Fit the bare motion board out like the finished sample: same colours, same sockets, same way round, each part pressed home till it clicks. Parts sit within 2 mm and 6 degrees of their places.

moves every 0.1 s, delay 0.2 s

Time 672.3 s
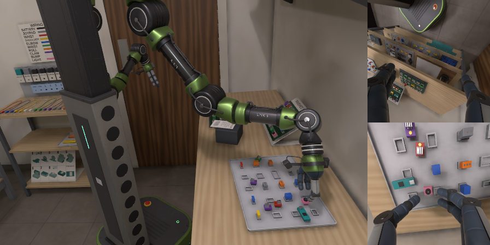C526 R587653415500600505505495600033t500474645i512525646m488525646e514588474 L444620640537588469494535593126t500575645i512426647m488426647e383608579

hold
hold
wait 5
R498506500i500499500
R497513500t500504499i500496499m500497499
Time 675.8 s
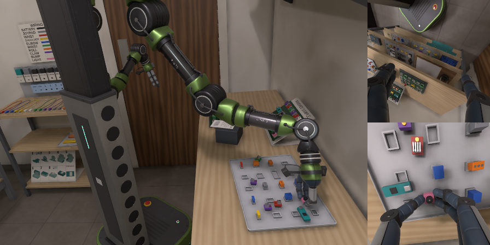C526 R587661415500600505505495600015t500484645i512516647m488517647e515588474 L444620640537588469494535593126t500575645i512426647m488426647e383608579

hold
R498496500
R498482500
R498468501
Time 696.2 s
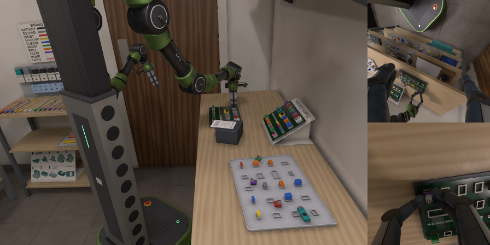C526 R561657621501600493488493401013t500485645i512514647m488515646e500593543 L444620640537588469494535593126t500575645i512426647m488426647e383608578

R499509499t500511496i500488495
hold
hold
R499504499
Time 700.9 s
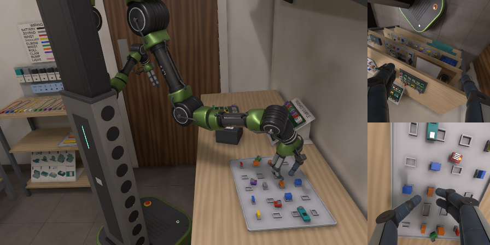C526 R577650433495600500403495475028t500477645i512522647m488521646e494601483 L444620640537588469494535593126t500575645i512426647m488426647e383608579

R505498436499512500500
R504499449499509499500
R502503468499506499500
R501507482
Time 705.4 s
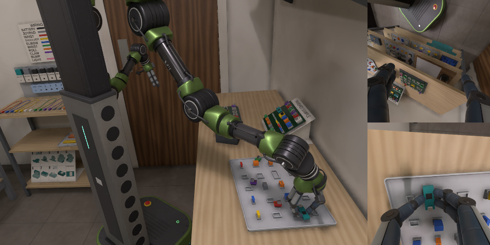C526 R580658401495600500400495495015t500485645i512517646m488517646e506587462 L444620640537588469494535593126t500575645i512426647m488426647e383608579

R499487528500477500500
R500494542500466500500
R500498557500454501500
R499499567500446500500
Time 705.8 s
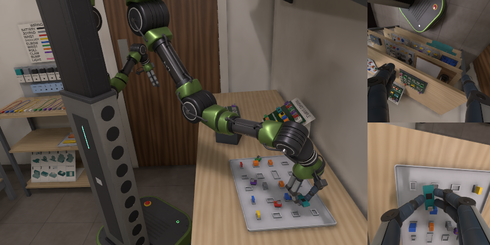C526 R580650407495600499403495478015t500485645i512517646m488517646e504590465 L444620640537588469494535593126t500575645i512426647m488426647e383608579

R497499574500442500500
R496499576498441498500
R495499577495443496500
R494500578492445493500
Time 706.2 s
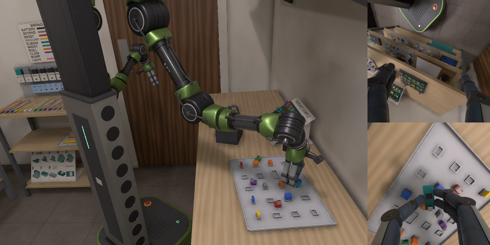C526 R580650430497600494435494424015t500485645i512517646m488517646e503594473 L444620640537588469494535593126t500575645i512426647m488426647e383608579

R492500578489447489500
R491500578486448486500
R489500577483448483500
R488498576481446482500
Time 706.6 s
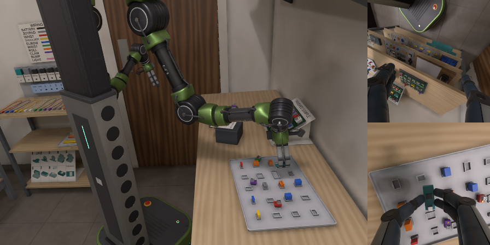C526 R579650457514598486494486401015t500485645i512517646m488517646e497601486 L444620640537588469494535593126t500575645i512426647m488426647e383608579

R487493575480444482500
R488487573479442483500
R488483570478441485500
R488482567477440486500
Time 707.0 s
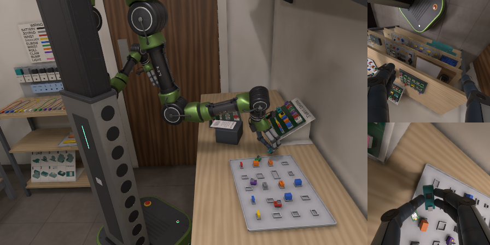C526 R577649484545588482549460423015t500485645i512517646m488517646e480607500 L444620640537588469494535593126t500575645i512426647m488426647e383608579

R488487564476440489500
R488492563475439491500
R488496562474439494500
R488495562473439496500
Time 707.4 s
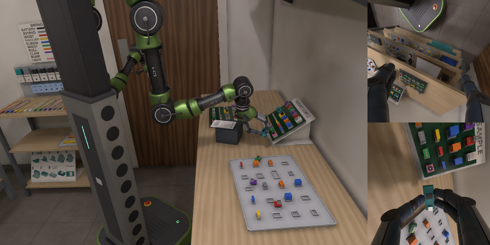C526 R574643508565576500575436486015t500485645i512517646m488517646e468608505 L444620640537588469494535593126t500575645i512426647m488426647e383608579

R488490562473440498500
R488485563473440499500
R487484565472440501500
R485488568472441503500
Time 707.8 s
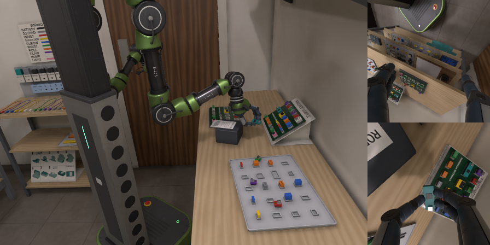C526 R570641530560577522555441559015t500485645i512517646m488517646e466608505 L444620640537588469494535593126t500575645i512426647m488426647e383608579

R484502571473444508500
R484516574474448513500
R483526575475451516500
R482527576476452517500
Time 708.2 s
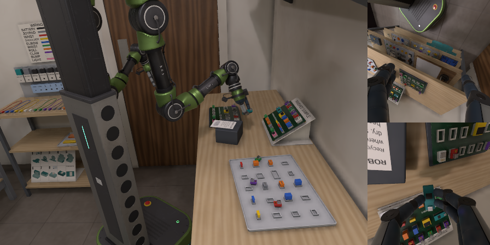C526 R565639555536589528501469595015t500485645i512517646m488517646e474608510 L444620640537588469494535593126t500575645i512426647m488426647e383608579

R480520576479452514500
R479510575483451511500
R477503574489448507500
R477500572493446504500
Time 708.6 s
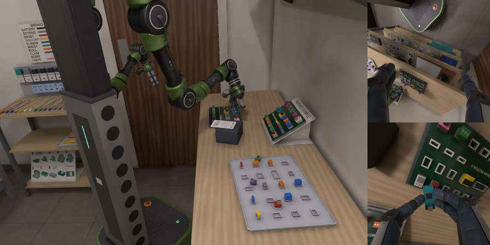C526 R559648581505599512450491586015t500485645i512517646m488517646e487603526 L444621640537588469494535593126t500575645i512426647m488426647e383608578

R478500567497447502500
R480500560499451501500
R484503546501461500500
R488506532502473500500
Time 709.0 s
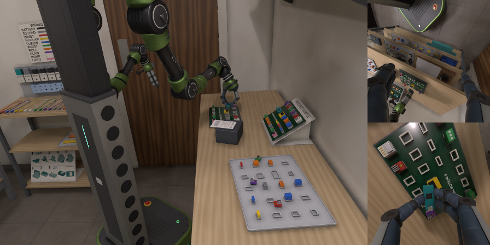C526 R551649606494600501409494540015t500485645i512517646m488517646e490598540 L444620640537588469494535593126t500575645i512426647m488426647e383608578

R493512516502485500500
R497515507502493500500
R499512501
Rt500511496i500490497m500490496
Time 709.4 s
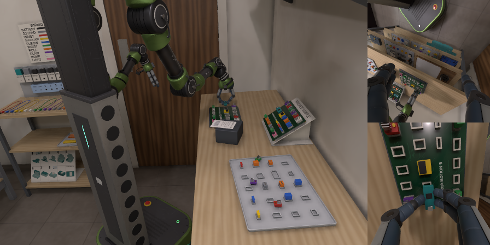C526 R548652617494600500401494509015t500485645i512517646m488517646e489596545 L444621640537588469494535593126t500575645i512426647m488426647e383608578

hold
R500500499
hold
hold
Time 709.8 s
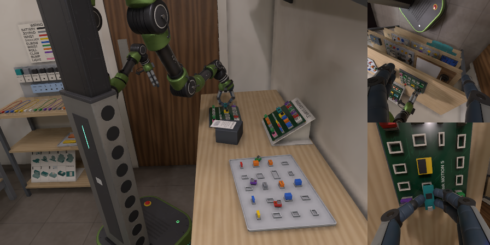C526 R548654617494600501401494508015t500485645i512517646m488516646e489596544 L444620640537588469494535593126t500575645i512426647m488426647e383608578

hold
hold
hold
hold
R500499498
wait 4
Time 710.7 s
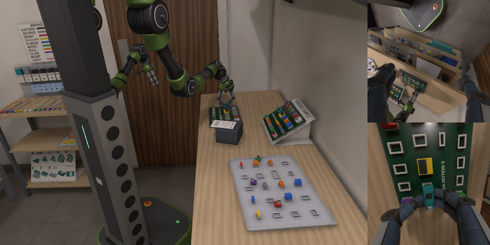C526 R548654617494600501401494508015t500485645i512517646m488516646e489596544 L444620640537588469494535593126t500575645i512426647m488426647e383608578

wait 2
R499502499498499499500
R500504499497499499500
R500506499497499499500
R500506499
R499507499
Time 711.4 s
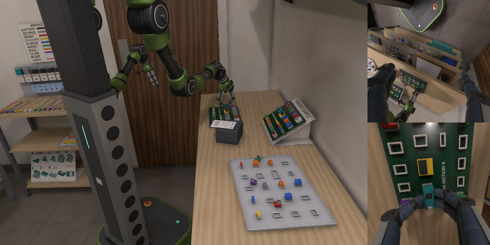C526 R548655617495600498400495507015t500485645i512517646m488516646e489596545 L444620640537588469494535593126t500575645i512426647m488426647e383608578

R499508499
R500509499
R500508499
R499508499
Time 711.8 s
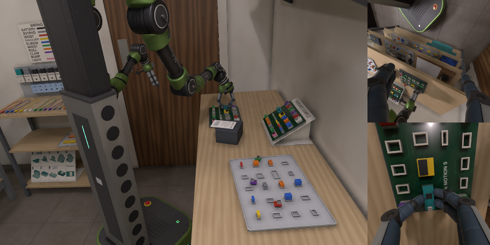C526 R548658617495600498400495507015t500484645i512516646m488516646e489595545 L444620640537588469494535593126t500575645i512426647m488426647e383608578

R499507499
R499503499
R499500498
hold
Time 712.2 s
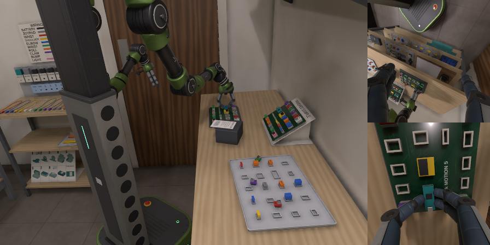C526 R548658617495600498400495507015t500485645i512516646m488516645e490595546 L444620640537588469494535593126t500575645i512426647m488426647e383608578

hold
hold
hold
R499499499
hold
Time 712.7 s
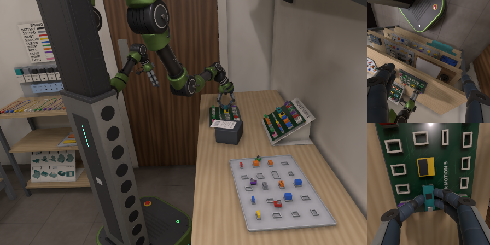C526 R548658617495600498400495507015t500485645i512516646m488516645e489595545 L444621640537588469494535593126t500575645i512426647m488426647e383608578

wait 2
Rt500507497i500494498m500494498
Rt500501500i500499500m500499500
R499500499t500499500i500501500m500501500
Rt500498500i500503500m500503500
Rt500498500i500503500m500503500
hold
Rm500499500
hold
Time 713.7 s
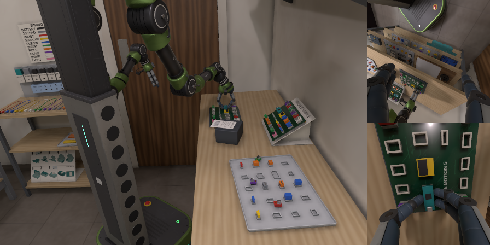C526 R548658617495600498400495507020t500482645i512519647m488519646e489595545 L444620640537588469494535593126t500575645i512426647m488426647e383608578

hold
R500498499
R500497499
R500496499
hold
R500497500
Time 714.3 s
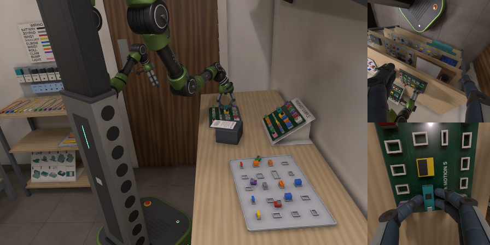C526 R548658617495600498400495507021t500481645i512520647m488518646e489596545 L444620640537588469494535593126t500575645i512426647m488426647e383608578

Rt500498500m500501500
Rm500502501
R499498499t500498500
hold
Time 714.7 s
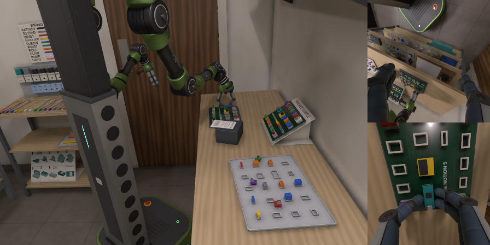C526 R548657617495600498400495507021t500481645i512520647m488518646e489595545 L444620640537588469494535593126t500575645i512426647m488426647e383608578

Rm500501500
Rm500501500
R500499499 L500498499
R500494499e501494501 L500494499e501495501
R500487499e501487501 L500487499e501487501
